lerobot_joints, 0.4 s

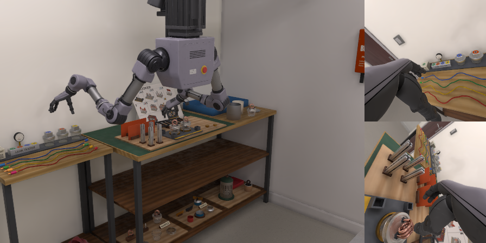R joints -6 25 110 41 -61 -59, 469 -343 169, 35 -22 -91, 55 84 0, 64, tips 15 9 125, 24 89 126, 5 89 125, -11 40 66, -27 37 60. L joints 22 19 100 0 -84 34, 578 428 327, 12 -3 -99, -83 -55 -9, 96, tips 15 12 123, 26 -105 124, 5 -106 125, -16 -106 122, -40 -102 103. Torso joints 769. Base. Camera -1442 1532 897, 66 -69 -28, -72 -69 0
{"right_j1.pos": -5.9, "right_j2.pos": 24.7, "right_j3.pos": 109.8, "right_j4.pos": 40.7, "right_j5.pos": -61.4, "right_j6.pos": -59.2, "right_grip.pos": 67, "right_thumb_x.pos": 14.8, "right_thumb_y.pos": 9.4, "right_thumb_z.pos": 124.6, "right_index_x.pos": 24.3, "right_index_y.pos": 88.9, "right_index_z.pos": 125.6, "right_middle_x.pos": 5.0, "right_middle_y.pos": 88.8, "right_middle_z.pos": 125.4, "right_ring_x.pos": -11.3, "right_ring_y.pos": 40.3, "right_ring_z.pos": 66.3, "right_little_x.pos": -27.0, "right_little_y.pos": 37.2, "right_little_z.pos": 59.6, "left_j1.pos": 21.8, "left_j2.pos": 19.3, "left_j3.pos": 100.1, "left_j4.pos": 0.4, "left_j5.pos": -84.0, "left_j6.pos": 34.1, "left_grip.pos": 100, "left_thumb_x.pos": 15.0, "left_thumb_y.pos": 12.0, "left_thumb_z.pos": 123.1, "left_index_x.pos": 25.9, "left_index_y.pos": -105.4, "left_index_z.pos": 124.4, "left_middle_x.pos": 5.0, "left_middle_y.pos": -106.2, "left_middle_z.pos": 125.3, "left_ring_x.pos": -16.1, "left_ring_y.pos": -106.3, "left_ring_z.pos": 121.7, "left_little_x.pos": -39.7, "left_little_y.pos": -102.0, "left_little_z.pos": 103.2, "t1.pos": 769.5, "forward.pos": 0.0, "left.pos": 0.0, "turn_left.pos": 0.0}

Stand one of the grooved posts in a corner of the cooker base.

{"right_j1.pos": -0.5, "right_j2.pos": 16.7, "right_j3.pos": 111.7, "right_j4.pos": 42.3, "right_j5.pos": -74.0, "right_j6.pos": -71.1, "right_grip.pos": 47, "right_thumb_x.pos": 14.8, "right_thumb_y.pos": 17.4, "right_thumb_z.pos": 124.7, "right_index_x.pos": 23.6, "right_index_y.pos": 76.5, "right_index_z.pos": 125.6, "right_middle_x.pos": 5.0, "right_middle_y.pos": 76.8, "right_middle_z.pos": 125.5, "right_ring_x.pos": -11.2, "right_ring_y.pos": 40.4, "right_ring_z.pos": 66.2, "right_little_x.pos": -26.8, "right_little_y.pos": 37.3, "right_little_z.pos": 59.9, "left_j1.pos": 21.8, "left_j2.pos": 19.3, "left_j3.pos": 100.1, "left_j4.pos": 0.4, "left_j5.pos": -84.0, "left_j6.pos": 34.1, "left_grip.pos": 100, "left_thumb_x.pos": 15.0, "left_thumb_y.pos": 11.9, "left_thumb_z.pos": 123.1, "left_index_x.pos": 25.9, "left_index_y.pos": -105.4, "left_index_z.pos": 124.4, "left_middle_x.pos": 5.0, "left_middle_y.pos": -106.2, "left_middle_z.pos": 125.3, "left_ring_x.pos": -16.1, "left_ring_y.pos": -106.3, "left_ring_z.pos": 121.7, "left_little_x.pos": -39.7, "left_little_y.pos": -102.0, "left_little_z.pos": 103.2, "t1.pos": 769.5, "forward.pos": 0.0, "left.pos": 0.0, "turn_left.pos": 0.0}
